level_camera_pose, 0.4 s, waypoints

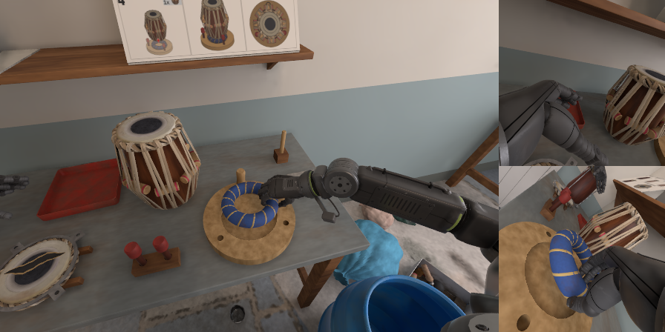R 63 467 353, -23 94 25, -96 -26 9, 29, tips 13 19 104, 18 60 106, 3 60 105, -11 60 102, -23 56 92. L -471 332 268, 75 57 33, 40 0 -91, 81, tips 12 11 103, 18 -87 105, 3 -89 106, -11 -90 102, -23 -88 86. Base. Head -14 43. Camera 1280, 0 68 73, 100 0 0
R516617338477594525404474509029t500500500i500500500m500500500r500500500l500500500 L382583317575557533540500409081t500500500i500500500m500500500r500500500l500500500 B500500500 E500500

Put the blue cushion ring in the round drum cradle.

R515621338477594525404474509014t501527490i499481494m500493498r500497499 Li500498500
